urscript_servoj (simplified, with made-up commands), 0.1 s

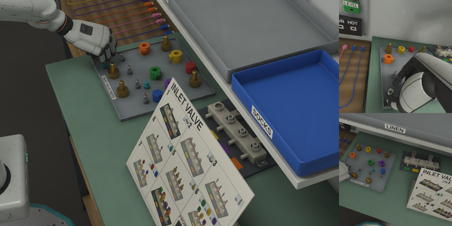R joints -52 1 122 -65 45 103, 479 382 41, 13 31 -94, 95 -32 3, 15, tips 21 41 177, 22 92 178, 9 62 105, -14 57 94, -30 55 85. Torso joints 320. Base. Camera 407 -1131 1130, 14 72 -68, 98 -22 -3
servoj([-0.9130, 0.0127, 2.1247, -1.1361, 0.7861, 1.8053])
rq_move(227)
set_thumb([0.021, 0.041, 0.177])
set_index([0.022, 0.092, 0.178])
set_middle([0.009, 0.062, 0.105])
set_ring([-0.014, 0.057, 0.094])
set_little([-0.030, 0.055, 0.085])
set_torso([0.320])
set_base([0.000, 0.000, 0.0000])

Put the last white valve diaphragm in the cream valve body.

servoj([-0.9155, 0.0302, 2.1272, -1.1550, 0.7731, 1.8398])
rq_move(231)
set_thumb([0.021, 0.042, 0.177])
set_index([0.022, 0.091, 0.178])
set_middle([0.008, 0.062, 0.105])
set_ring([-0.014, 0.058, 0.094])
set_little([-0.030, 0.055, 0.084])
